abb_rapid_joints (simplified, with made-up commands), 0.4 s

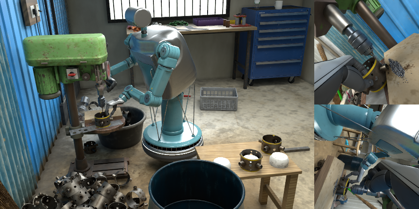R joints -18 41 22 108 -51 77 17, 372 -286 156, 69 57 -44, -50 82 29, 0, tips 14 55 119, 21 43 123, 3 49 126. L joints 46 -2 -89 88 -39 -94 92, 465 -76 56, 39 4 -92, -92 -8 -39, 1, tips 16 -39 124, 22 -52 126, 5 -56 124. Torso joints 46. Base. Camera 1140 1700 897, -47 -79 -38, -85 52 -4
T_ROB_R: MoveAbsJ [-18.4,40.7,21.6,108.0,-51.2,76.7,16.6], v10, fine, tool0;
T_ROB_R: g_MoveTo 0.0;
T_ROB_R: Set_thumb [13.5,54.6,118.7];
T_ROB_R: Set_index [21.1,43.2,122.8];
T_ROB_R: Set_middle [3.5,48.9,126.0];
T_ROB_L: MoveAbsJ [45.9,-2.0,-89.0,88.1,-38.8,-94.0,91.7], v10, fine, tool0;
T_ROB_L: g_MoveTo 0.6;
T_ROB_L: Set_thumb [16.0,-38.6,123.7];
T_ROB_L: Set_index [21.5,-52.0,125.6];
T_ROB_L: Set_middle [4.7,-56.5,124.2];
Set_torso [45.9];
Set_base [0.0,0.0,0.0];

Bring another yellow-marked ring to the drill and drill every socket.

T_ROB_R: MoveAbsJ [-16.7,41.6,21.1,105.7,-50.7,78.4,15.4], v30, fine, tool0;
T_ROB_R: Set_thumb [20.4,77.9,103.1];
T_ROB_R: Set_index [17.2,21.4,109.0];
T_ROB_R: Set_middle [5.4,33.9,116.5];
T_ROB_L: MoveAbsJ [45.9,-2.0,-89.1,88.3,-39.0,-94.2,91.7], v10, fine, tool0;
T_ROB_L: g_MoveTo 0.2;
T_ROB_L: Set_thumb [18.8,-50.6,119.3];
T_ROB_L: Set_index [20.8,-45.5,123.7];
T_ROB_L: Set_middle [4.7,-53.8,123.0];
